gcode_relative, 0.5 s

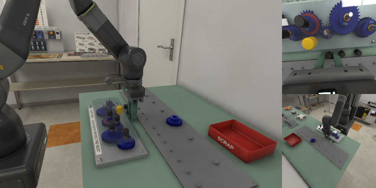R 495 27 5, 0 0 -100, 1 100 0, 29. Base. Camera 310 -550 323, 33 87 -35, 94 -34 3

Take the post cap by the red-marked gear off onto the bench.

G91 G1 X-6.1 Y-1.9 Z43.9
